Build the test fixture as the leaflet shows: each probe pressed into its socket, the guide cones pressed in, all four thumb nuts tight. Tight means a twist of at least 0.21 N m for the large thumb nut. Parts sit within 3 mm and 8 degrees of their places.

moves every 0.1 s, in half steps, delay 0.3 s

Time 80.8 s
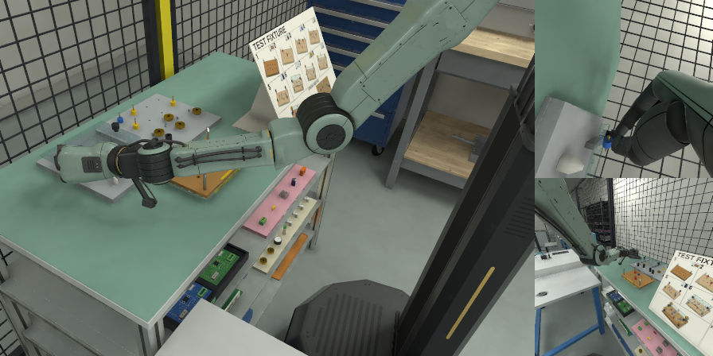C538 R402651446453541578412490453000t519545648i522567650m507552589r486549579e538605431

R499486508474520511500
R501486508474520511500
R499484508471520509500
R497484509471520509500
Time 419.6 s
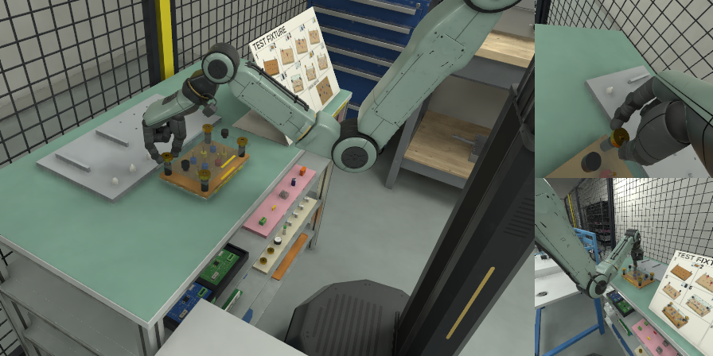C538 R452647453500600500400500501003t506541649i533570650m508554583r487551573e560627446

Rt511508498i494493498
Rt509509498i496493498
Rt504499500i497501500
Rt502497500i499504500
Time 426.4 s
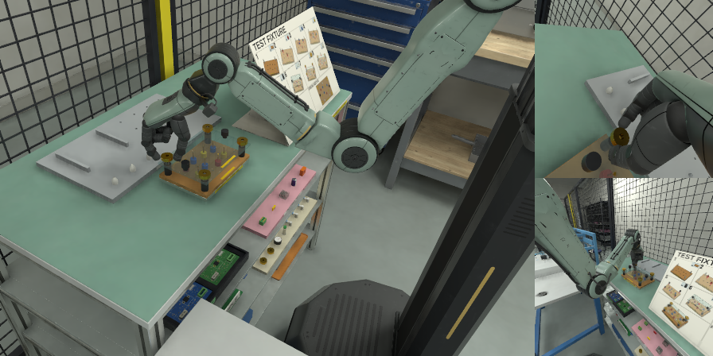C538 R453647453500600500400500501016t517532649i524580650m508554584r487551574e560627446

Rt501509499i499492499
Rt507509499i495491498
Rt508508499i495491498
Rt508505500i496495498
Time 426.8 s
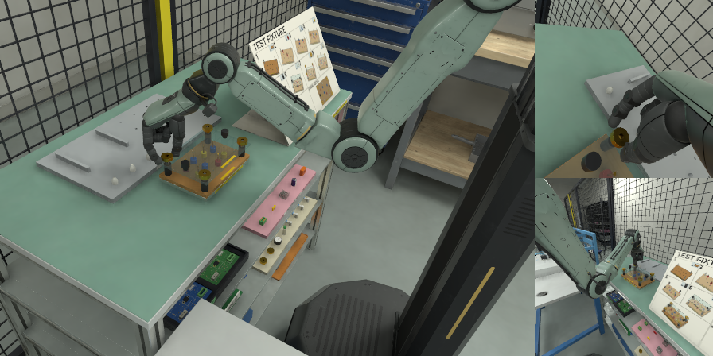C538 R453647453500600500400500501002t502541649i538571649m508554584r487551574e560627446

Rt508504500i495496498
Rt510504499i495496498
Rt510504499i494496498
Rt512504498i494496497
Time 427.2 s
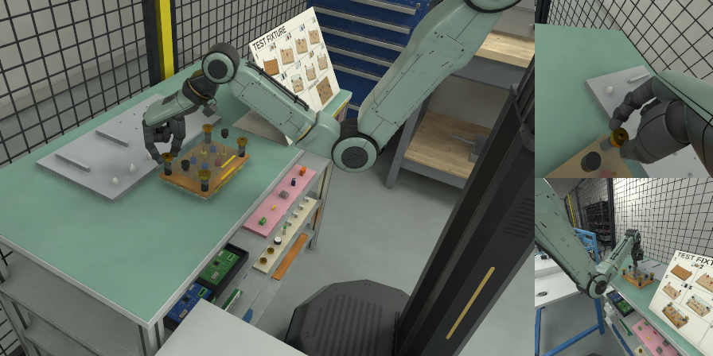C538 R453647453500600500400500501000t504543649i535569650m508554584r487551574e560627446

Rt512505498i493495497
Rt512507498i494494498
Rt511508498i495493498
hold
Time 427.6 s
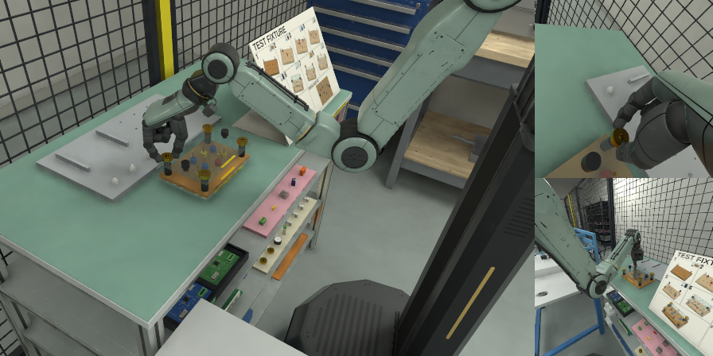C538 R452647453500600500400500501007t510538649i529574650m508554584r487551574e560627446

Rt503498500i498502500
Rt501496500i499505500
Rt499497500i501504500
Rt493499500i507501500
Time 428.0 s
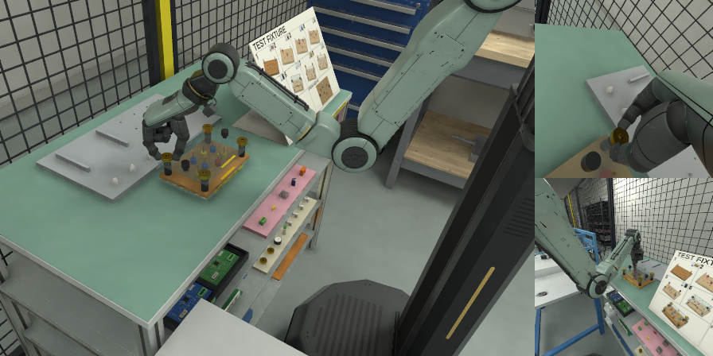C538 R453647453500600500400500501011t518535649i522576650m508554584r487551574e560627446

Rt487504500i513496500
R500502500t485508500i515492500
Rt490509499i510492499
Rt497509499i502492499
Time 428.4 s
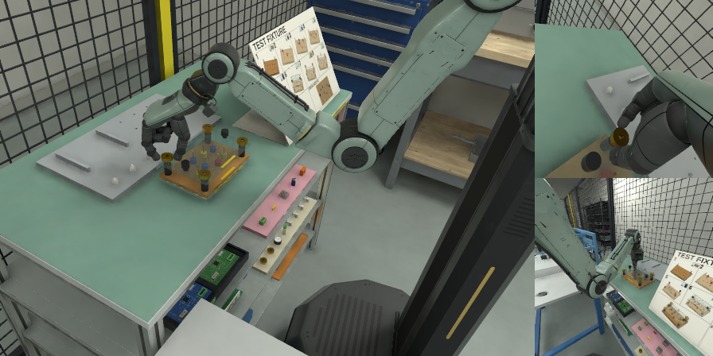C538 R453647453500600500400500501016t514532649i526580650m508554584r487551574e560627446

Rt504509499i496491498
Rt507509499i494491498
Rt508506500i495494499
Rt509505500i496495498
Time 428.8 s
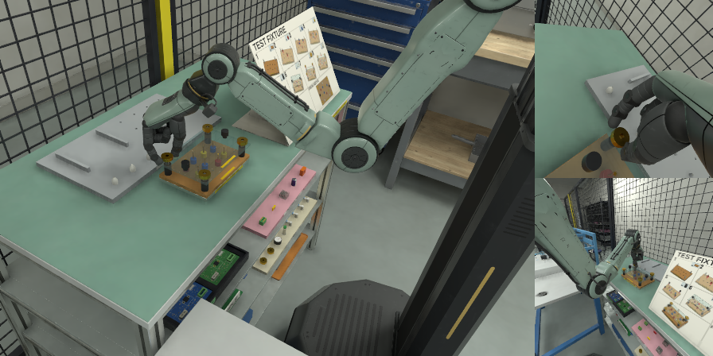C538 R453647453500600500400500501001t502542648i537570649m508554584r487551574e560627446

Rt509504500i495495498
Rt511504499i495496497
Rt512504498i494496497
Rt512505498i493495497
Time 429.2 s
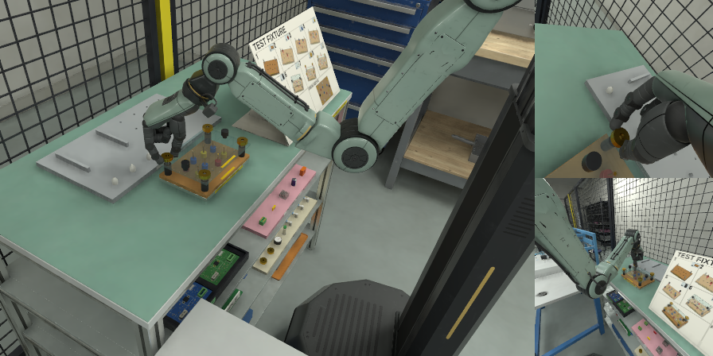C538 R453647453500600500400500501001t504542649i534570650m508554584r487551574e560627446

Rt512507498i493494498
Rt511508498i494493498
Rt510509498
Rt505500500i498501500
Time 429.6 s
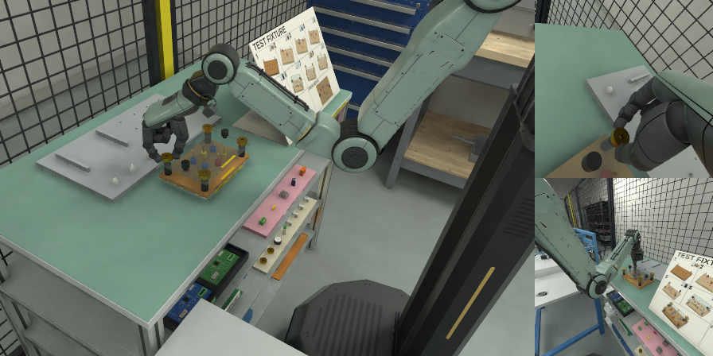C538 R452647453500600500400500501009t511537649i527575650m508554584r487551574e560627446

Rt503497500i499503500
Rt501497499i500504499
Rt496499499i505502499
Rt489502500i511498500
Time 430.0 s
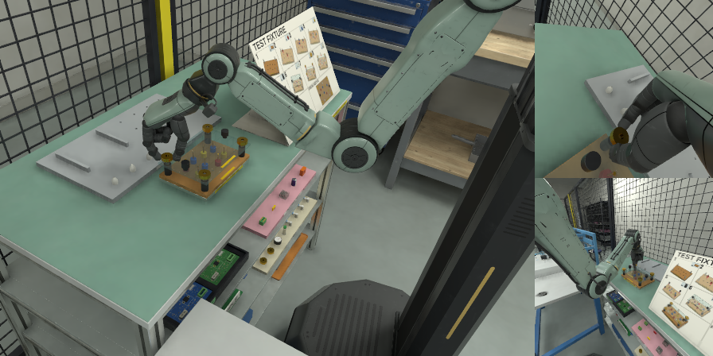C538 R452647453500600500400500501013t518534649i521577650m508554584r487551574e560627446

Rt484507500i514494500
Rt486509500i512492500
Rt494509500i505492500
Rt503509500i499491499
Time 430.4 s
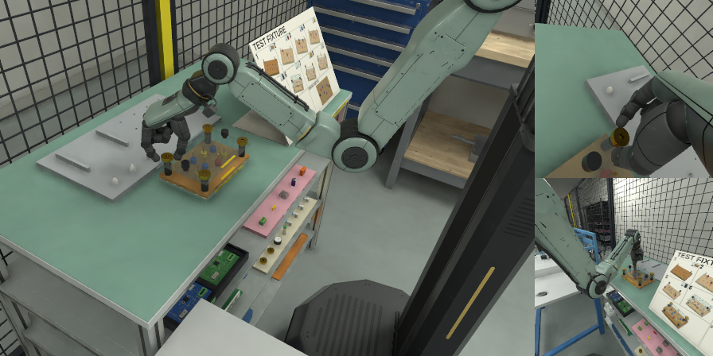C538 R453647453500600500400500501014t511533649i530579650m508554584r487551574e560627446

Rt508509499i495490498
Rt509506499i495493498
hold
Rt509505500i495495498
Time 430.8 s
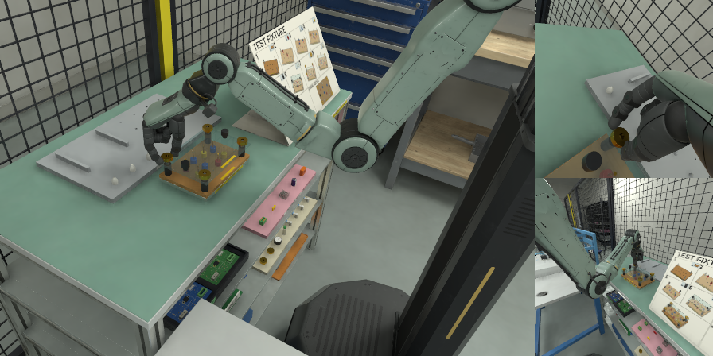C538 R453647453500600500400500501000t502542649i537569649m508554584r487551574e560627446

Rt510505499i494495497
Rt511505499i493496498
Rt512505498i493495497
Rt512507498i494494497
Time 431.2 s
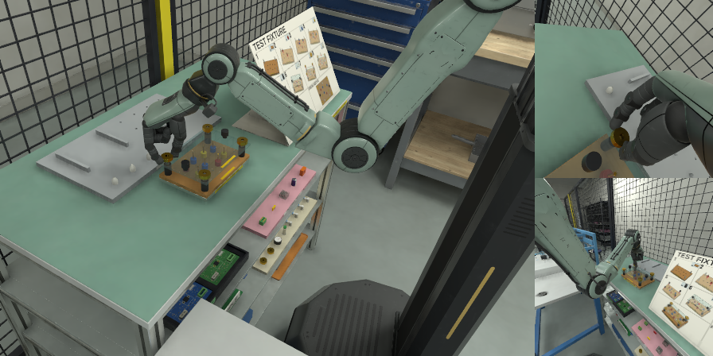C538 R453647453500600500400500501003t505541649i534571650m508554584r487551574e560627446

Rt511508497i494493497
Rt509509498i495492498
Rt504500500i496500500
Rt502497500i499503500
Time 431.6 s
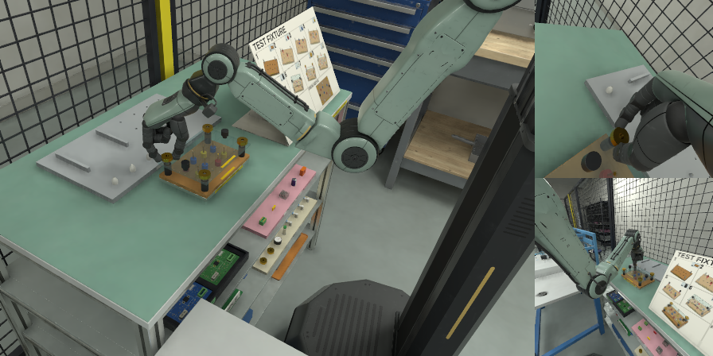C538 R452647453500600500400500501009t514536649i526575650m508554584r487551574e560627446

Rt501496500i500504500
Rt498497500i503503500
Rt491500500i508500500
Rt486505500i514496500
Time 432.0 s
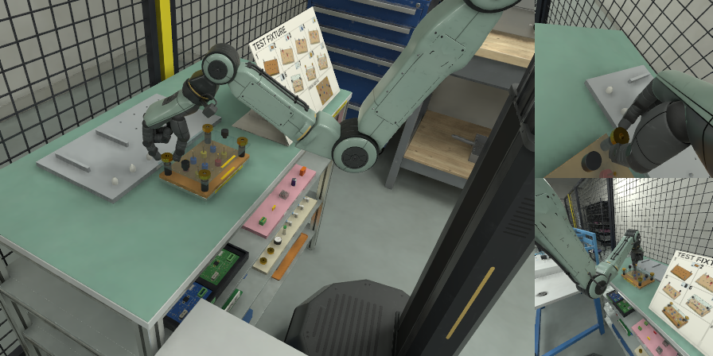C538 R453647453500600500400500501013t519534649i521578650m508554584r487551574e560627446

Rt485509500i514492500
Rt491509499i508492499
Rt500509499i501492499
Rt506509499i496491498
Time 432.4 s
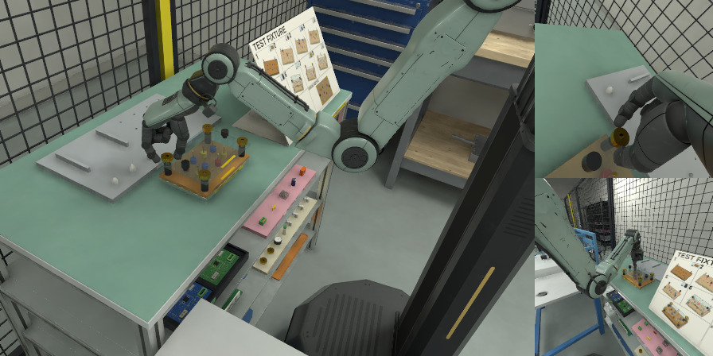C538 R453647453500600500400500501012t507534649i533577650m508554584r487551574e560627446

Rt508509499i495491498
Rt508505500i496495499
Rt508504500i496495499
R500500500t509504500i495496498
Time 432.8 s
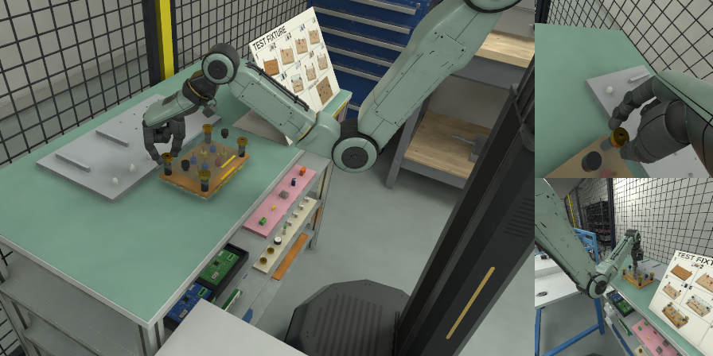C538 R453647453500600500400500501000t504543648i536568649m508554584r487551574e560627446

Rt510504499i494496498
Rt511504498i493496497
Rt512505498i493495497
Rt512506498i494494497
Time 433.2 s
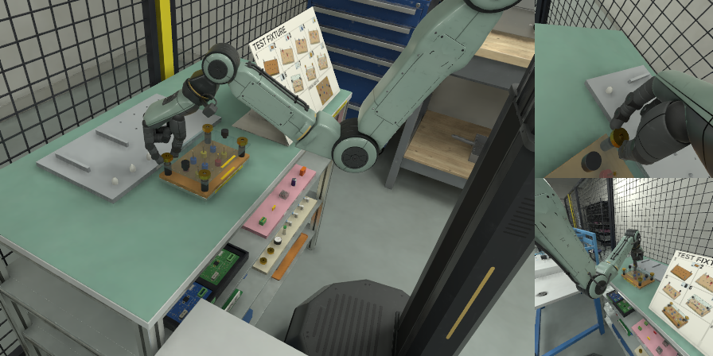C538 R453647453500600500400500501002t506541649i533571650m508554584r487551574e560627446

Rt511508498i495493498
hold
Rt504499500i498502500
Rt502496499i499504499
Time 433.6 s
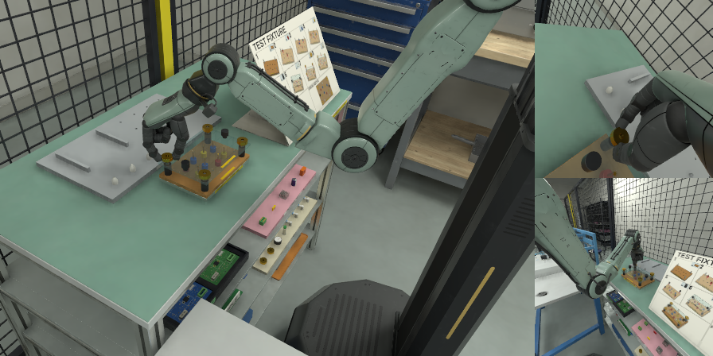C538 R452647453500600500400500501010t514536649i524575650m508554584r487551574e560627446

Rt500496499i500504499
Rt494498500i506502500
Rt487503500i512498500
Rt484508500i515493500
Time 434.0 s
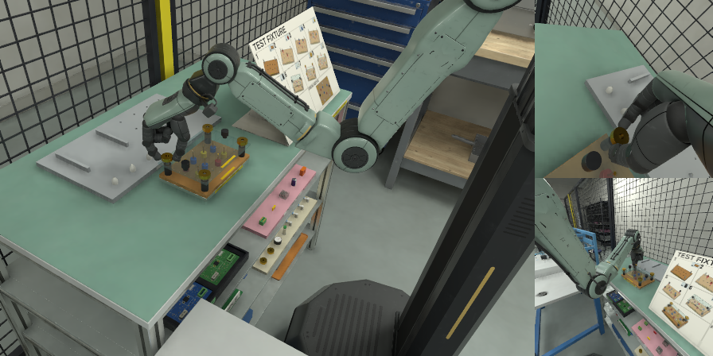C538 R453647453500600500400500501013t519534649i521578650m508554584r487551574e560627446

Rt488509500i511491500
Rt497509500i504492500
Rt504509500i497491499
Rt508509499i494491498
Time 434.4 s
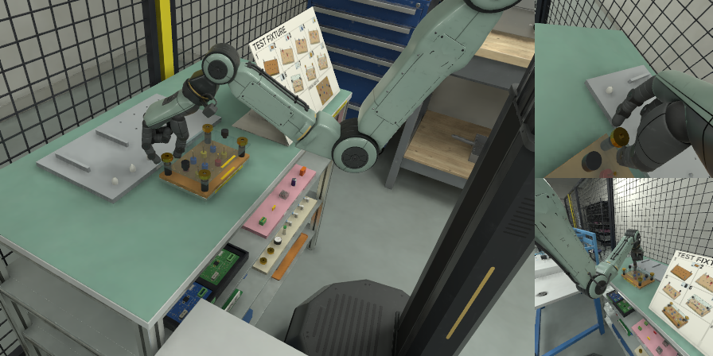C538 R453647453500600500400500501009t504537649i536575650m508554584r487551574e560627446

Rt508505500
Rt508505500i496495498
Rt509504500i496495498
Rt510504499i495496498
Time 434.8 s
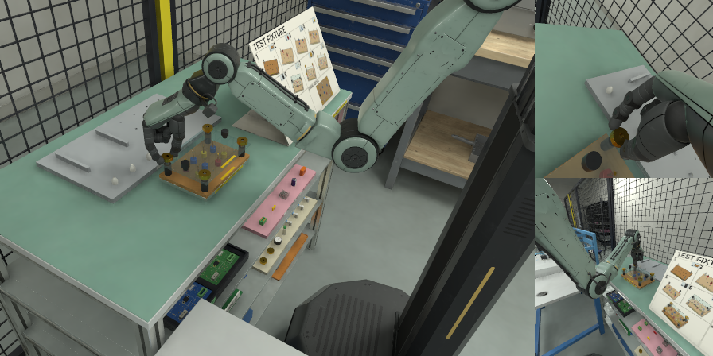C538 R453647453500600500400500501000t504543649i536569650m508554584r487551574e560627446

Rt511504498i493496497
Rt512505498i493495497
Rt512506498i493494497
Rt512508498i494493498
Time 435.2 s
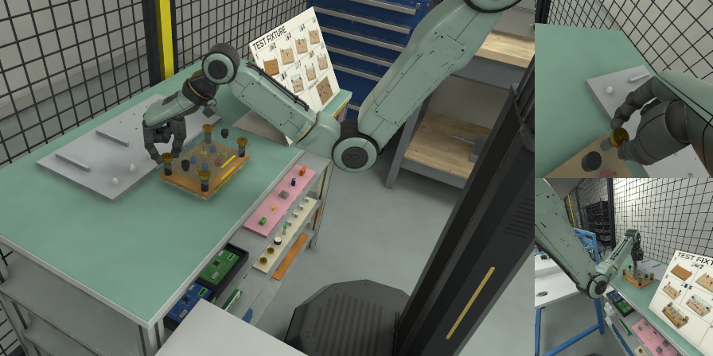C538 R453647453500600500400500501004t507540649i532572650m508554584r487551574e560627446

Rt510509498i495492498
Rt505500500i497500500
Rt502497499i499503499
Rt501496499i500504499
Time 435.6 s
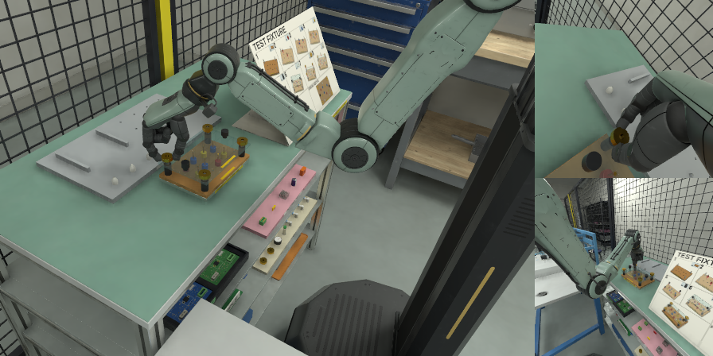C538 R453647453500600500400500501010t516536649i523576650m508554584r487551574e560627446

Rt497498500i504503500
Rt490501500i510499500
Rt485506500i514494500
Rt485509500i513491500
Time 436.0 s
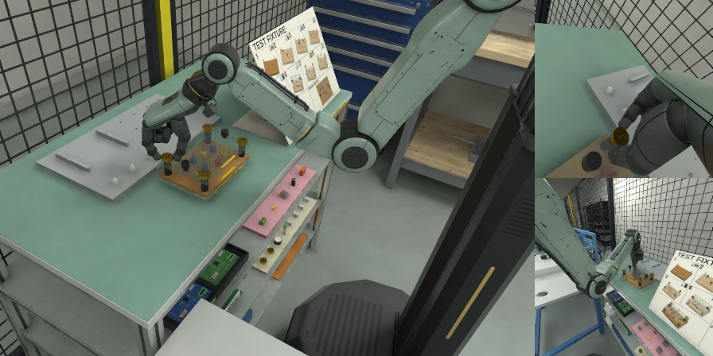C538 R453647453500600500400500501016t519532648i521579649m508554584r487551574e560627446

Rt493509500i507492500
Rt501509500i500492499
Rt507510499i495491498
Rt508509499i494491498
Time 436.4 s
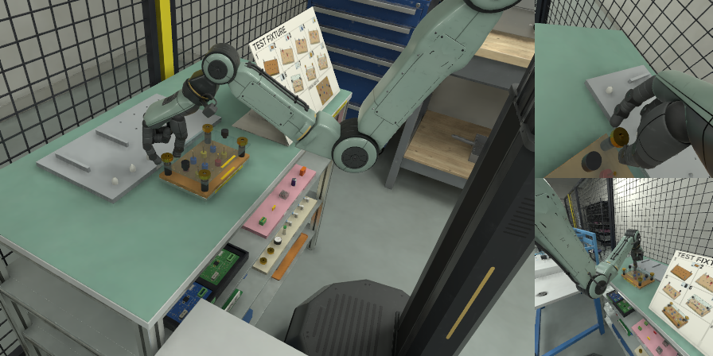C538 R453647453500600500400500501007t502538649i538573650m508554584r487551574e560627446

Rt508505499i495494498
Rt508504500i495495498
Rt510504499i495495497
Rt511504499i494496498
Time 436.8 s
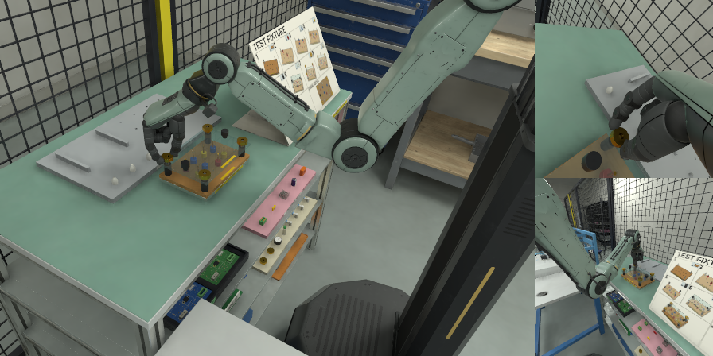C538 R453647453500600500400500501000t504543649i536569650m508554584r487551574e560627446

Rt512505498i493496497
Rt513506498i493495497
Rt512507498i494493497
Rt511508498i495492498
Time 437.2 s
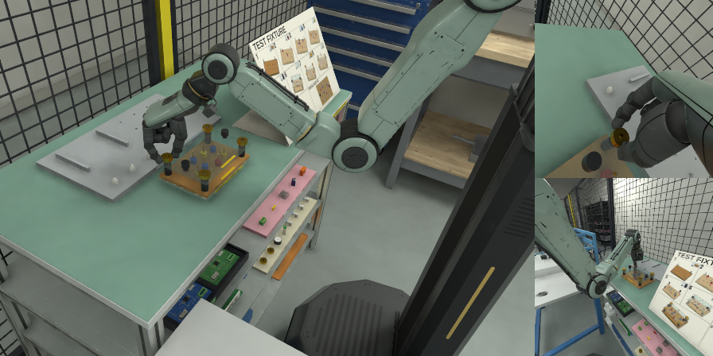C538 R453647453500600500400500501006t507539649i531573650m508554584r487551574e560627446

hold
Rt503498500i498502500
Rt501496500i500504500
Rt499497499i502504499
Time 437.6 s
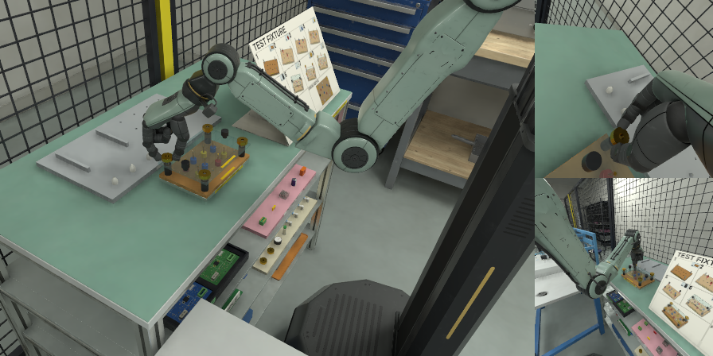C538 R453647453500600500400500501011t517535649i522576650m508554584r487551574e560627446

Rt492499500i507501500
Rt486504500i512496500
Rt484508500i514492500
Rt490509500i510492500
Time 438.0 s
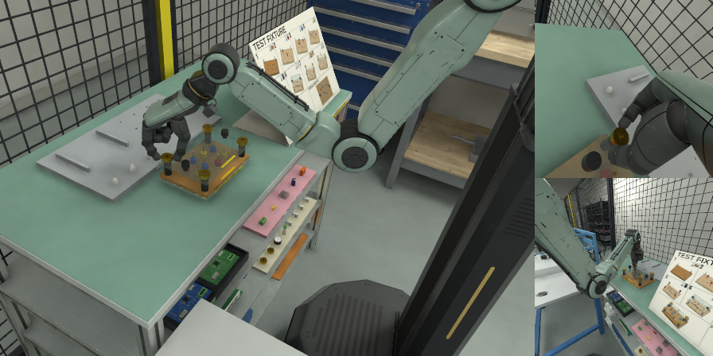C538 R453647453500600500400500501016t518532648i523580649m508554584r487551574e560627446

Rt498509499i503492499
Rt506509499i497491498
Rt508509499i494491498
Rt508505500i495494498
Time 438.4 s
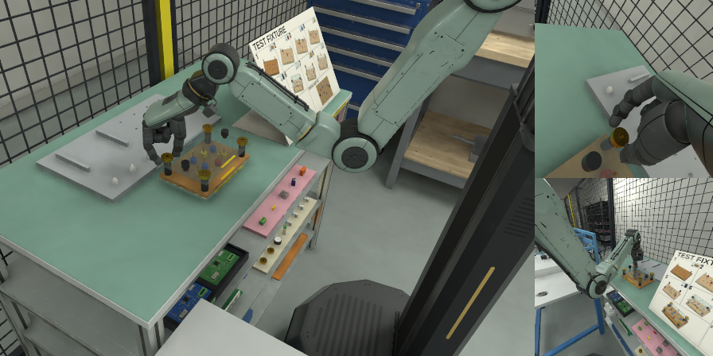C538 R453647453500600500400500501004t501540649i538572650m508554584r487551574e560627446

R500500500t508505500
Rt509504500i495495498
Rt510504499i494496498
Rt512504499i493496498
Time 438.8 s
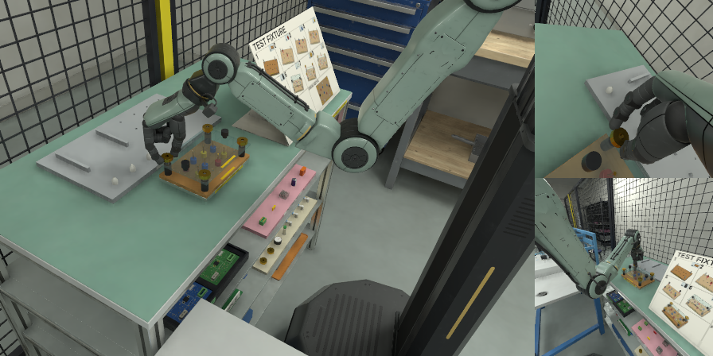C538 R453647453500600500400500501000t504542649i535569650m508554584r487551574e560627446

Rt513505498i493495497
Rt513507498i494494497
Rt512508497i495492497
Ri496491498
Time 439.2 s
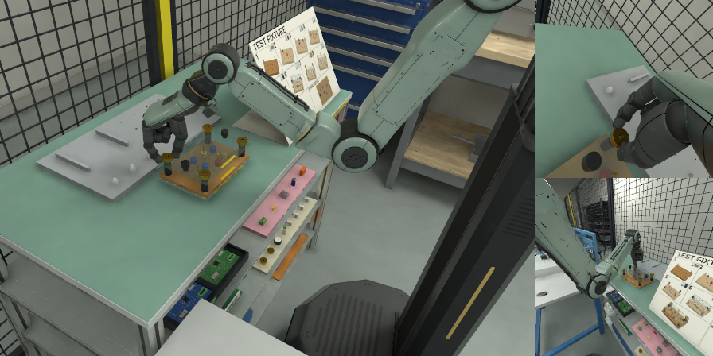C538 R452647453500600500400500501007t508538649i529574650m508554584r487551574e560627446

Rt504499500i497500500
Rt502496500i499503500
Rt500496500i500504500
Rt495498500i505502500
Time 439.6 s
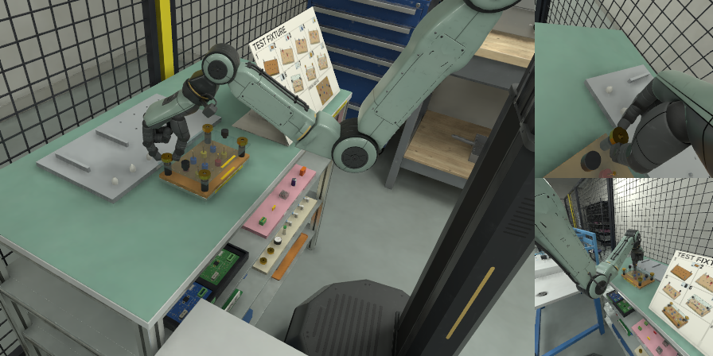C538 R453647453500600500400500501011t518535648i521576650m508554584r487551574e560627446

R500500500t488502500i511498500
Rt485507500i515494500
Rt487509500i513492500
Rt494509500i505492499
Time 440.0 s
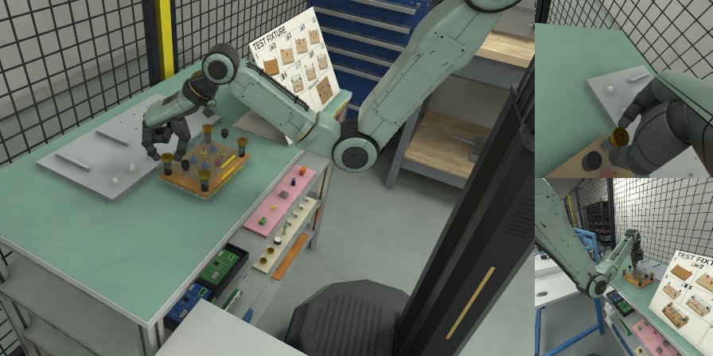C538 R453647453500600500400500501016t516532649i524580650m508554584r487551574e560627446

Rt502509499i498491498
Rt508510499i494490498
Rt509506500i495494499
hold
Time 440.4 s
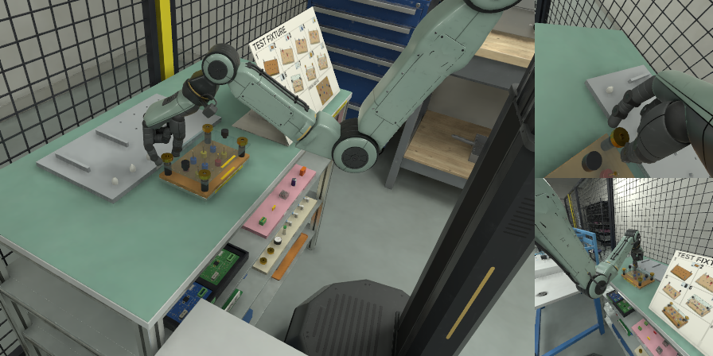C538 R453647453500600500400500501002t501541649i538571650m508554584r487551574e560627446

Rt509504500i496495498
Rt509504499i495496497
Rt511504498i494496497
Rt511505498i493495497
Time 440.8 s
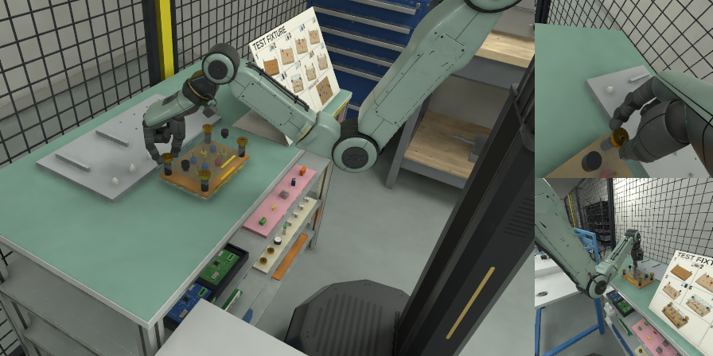C538 R453647453500600500400500501000t505542649i534569650m508554584r487551574e560627446

Rt511506498i493495498
Rt511507498i494494498
Rt510508498i495493498
Rt505500500i496501500
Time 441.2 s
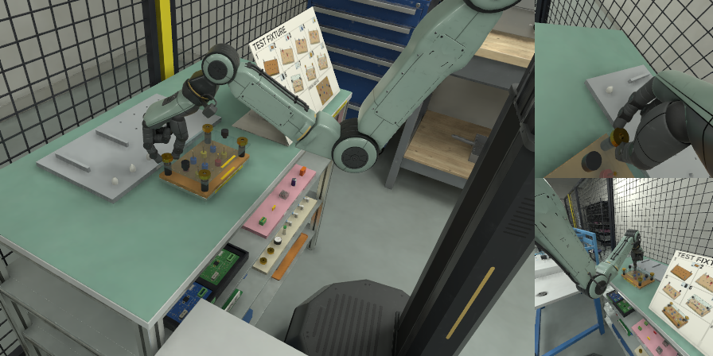C538 R452647453500600500400500501007t511538649i528574650m508554584r487551574e560627446

Rt503497499i499503499
Rt501496499i500505499
Rt498497500i503503500
Rt491500500i508500500
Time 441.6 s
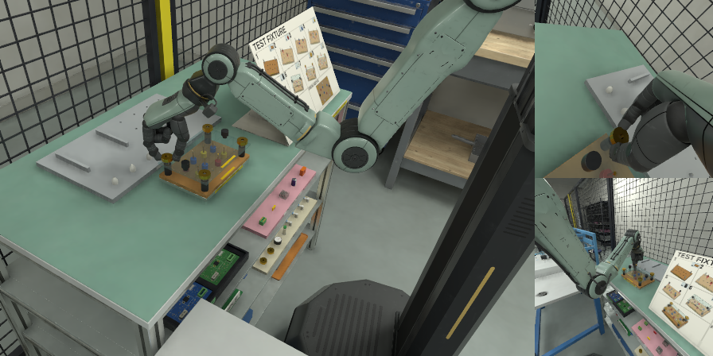C538 R453647453500600500400500501012t518535649i521577650m508554584r487551574e560627446

Rt486505500i514495500
Rt485509500i514492500
Rt491509500i508492500
Rt499509499i501492499
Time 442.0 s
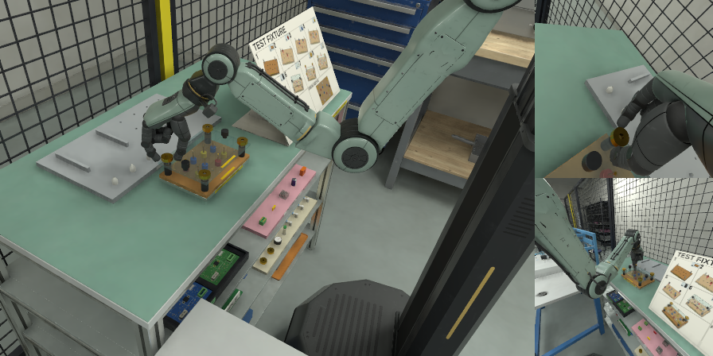C538 R453647453500600500400500501016t516532649i525580650m508554584r487551574e560627446

Rt506509499i496491498
Rt508509499i495491498
Rt508505500i495494499
Rt508504500i495495498
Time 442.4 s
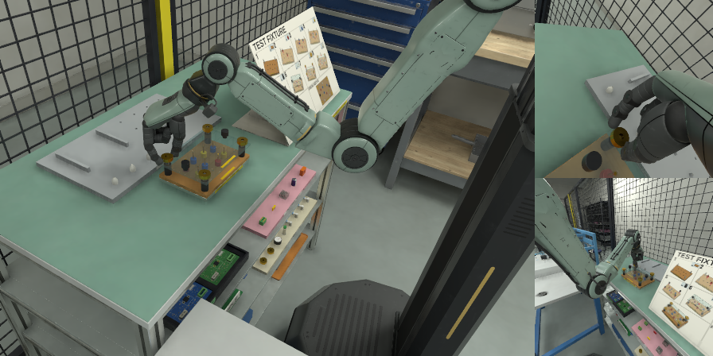C538 R453647453500600500400500501000t502543648i537569649m508554584r487551574e560627446

Rt509504500i495496498
Rt510504499i494496497
Rt512504498i494496497
Rt512505498i493495497
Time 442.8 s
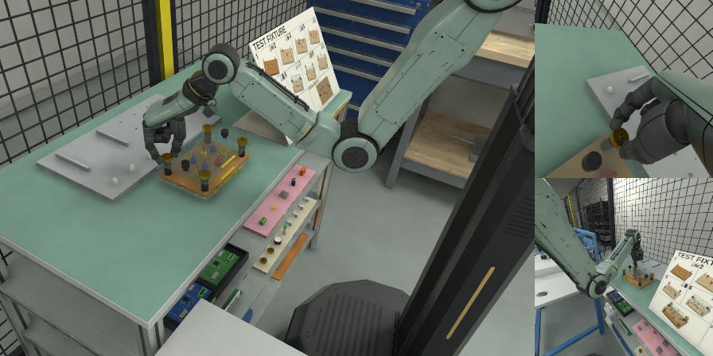C538 R453647453500600500400500501001t505542649i534570650m508554584r487551574e560627446

Rt513506498i494494498
Rt511508498i494493498
Rt510509498
Rt504499500i498501500
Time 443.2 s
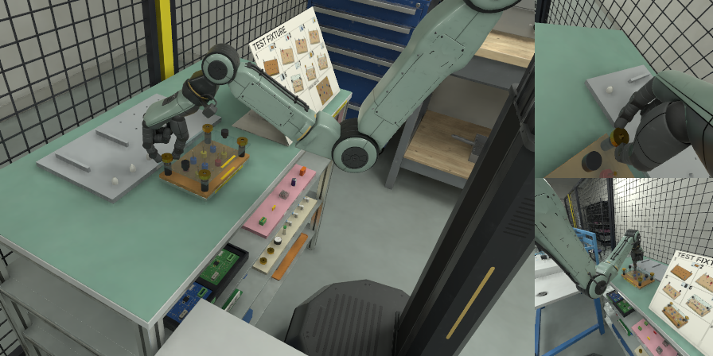C538 R453647453500600500400500501009t511537649i526575649m508554584r487551574e560627446

Rt502497500i500504500
Rt500497500i501504500
Rt494499500i506501500
Rt488503500i512497500
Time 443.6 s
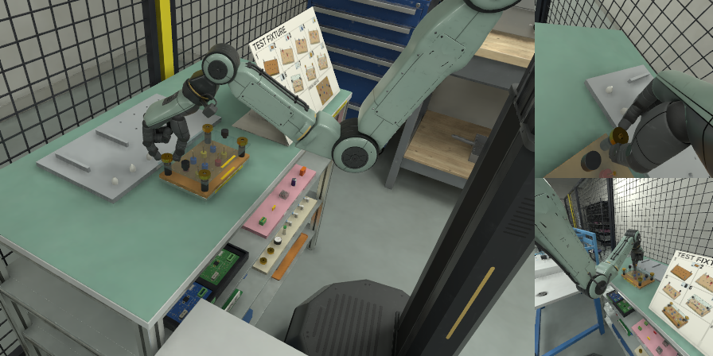C538 R453647453500600500400500501013t518534649i521578650m508554584r487551574e560627446

Rt485507500i515493500
Rt488509499i511491499
Rt496509499i504492499
Rt503509499i497491498
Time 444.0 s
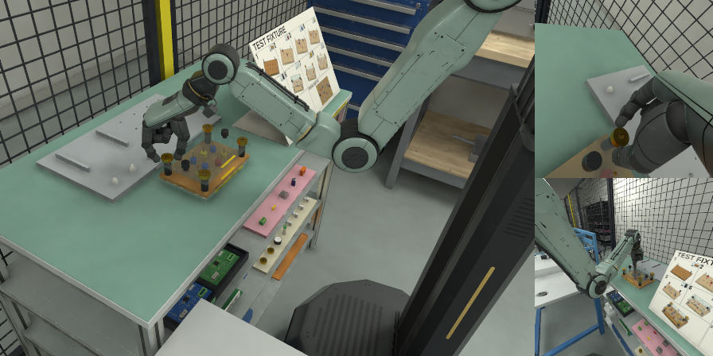C538 R453647453500600500400500501014t510533649i531578650m508554584r487551574e560627446

Rt507509499i494491498
Rt509506500i495494499
hold
Rt509505500i495495498
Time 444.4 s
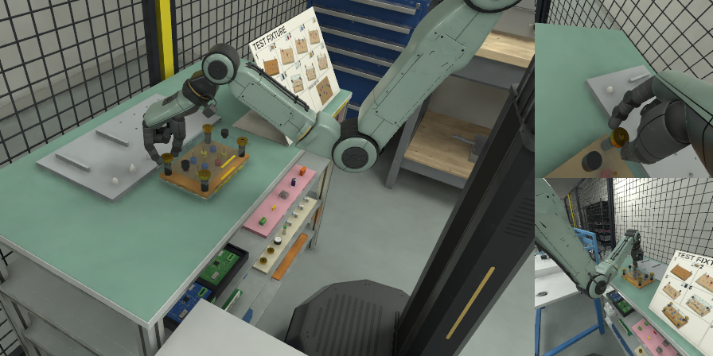C538 R453647453500600500400500501000t503542648i537569649m508554584r487551574e560627446

R500502500t510505499i494495497
Rt511505498i493495497
Rt512506498i493495497
Rt512507498i494494498
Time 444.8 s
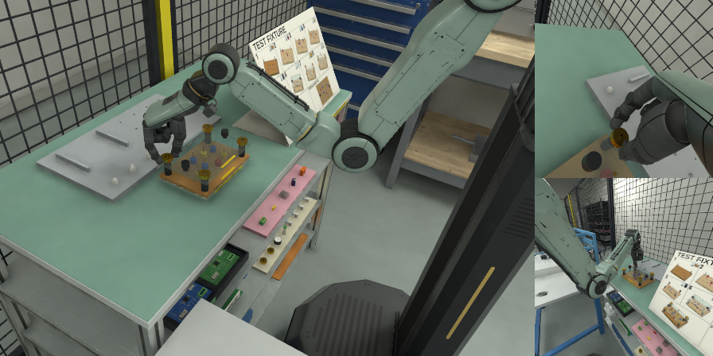C538 R453647453500600500400500501003t505540649i533571650m508554584r487551574e560627446

Rt511508498i495493498
Ri496492498
Rt504499499i497500499
Rt502496499i499503499
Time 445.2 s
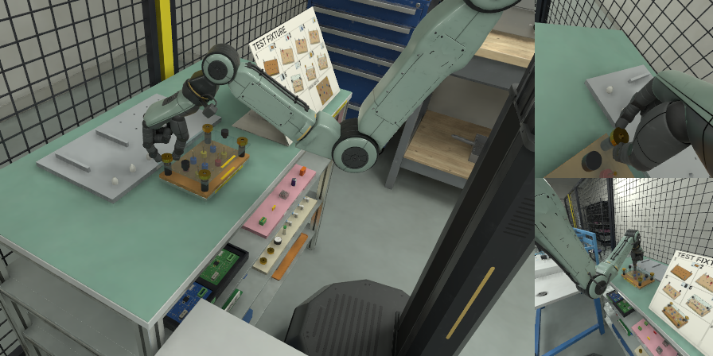C538 R453647453500600500400500501009t514536649i525576650m508554584r487551574e560627446

Rt501496500i500504500
Rt497497500i504503500
Rt490501500i510499500
Rt485506500i514494500
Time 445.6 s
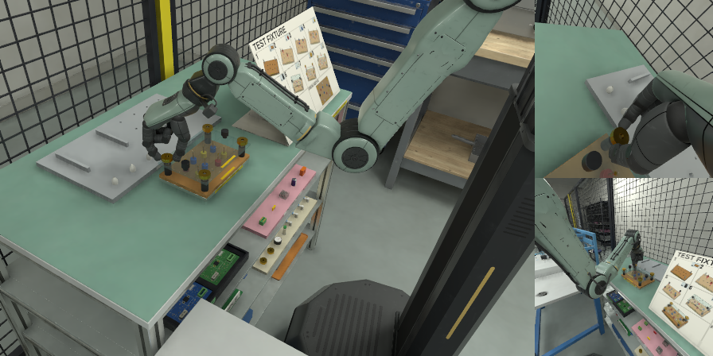C538 R453648453500600500400500501014t519533648i521578649m508554584r487551574e560627446

Rt485509500i513492500
Rt492509500i506492500
Rt501509500i500492499
Rt507510499i495491498
